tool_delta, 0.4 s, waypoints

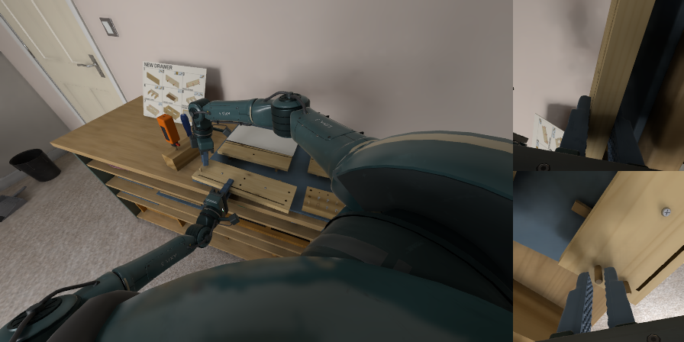R -204 470 510, -14 99 -7, 43 -1 -90, 14. L -96 504 416, 35 0 94, 0 100 0, 18. Base. Head -40 46. Camera 547, 0 72 70, 100 0 0

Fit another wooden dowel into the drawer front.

R500500486500517500500 L499502500500499500482 B501500500
